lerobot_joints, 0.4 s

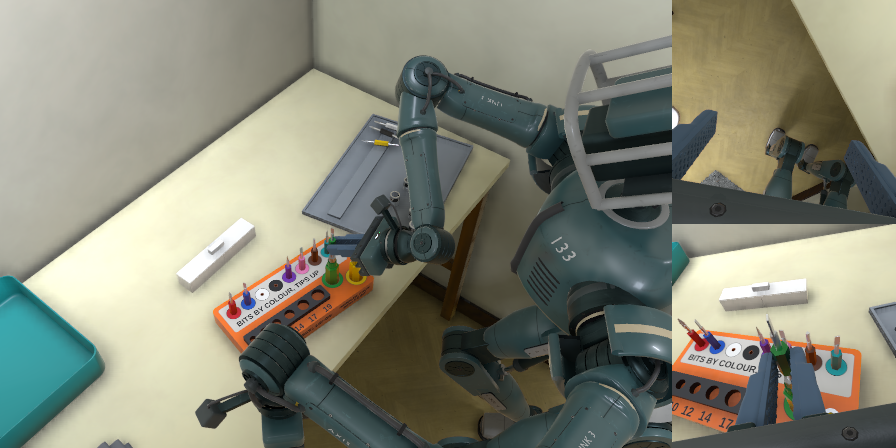R joints 106 11 -115 119 -135 102 129, 475 -64 149, 82 -28 -49, -32 -95 0, 13. L joints 121 55 -108 84 107 -100 43, 490 352 251, 0 0 -100, 26 -97 0, 110. Torso joints 272. Base. Camera 384 666 1060, 8 -65 -76, -99 -13 1
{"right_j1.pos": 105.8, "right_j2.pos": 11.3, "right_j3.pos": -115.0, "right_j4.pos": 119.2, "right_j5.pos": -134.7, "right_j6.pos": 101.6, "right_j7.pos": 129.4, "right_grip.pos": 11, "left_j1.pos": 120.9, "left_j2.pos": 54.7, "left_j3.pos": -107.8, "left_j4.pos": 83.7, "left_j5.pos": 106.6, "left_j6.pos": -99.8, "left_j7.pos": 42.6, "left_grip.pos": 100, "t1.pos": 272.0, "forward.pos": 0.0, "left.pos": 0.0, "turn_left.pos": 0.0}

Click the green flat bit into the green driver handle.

{"right_j1.pos": 104.5, "right_j2.pos": 10.8, "right_j3.pos": -116.1, "right_j4.pos": 118.8, "right_j5.pos": -135.8, "right_j6.pos": 101.4, "right_j7.pos": 130.2, "right_grip.pos": 0, "left_j1.pos": 120.8, "left_j2.pos": 54.6, "left_j3.pos": -107.8, "left_j4.pos": 83.5, "left_j5.pos": 106.6, "left_j6.pos": -99.8, "left_j7.pos": 42.5, "left_grip.pos": 100, "t1.pos": 271.9, "forward.pos": 0.0, "left.pos": 0.0, "turn_left.pos": 0.0}
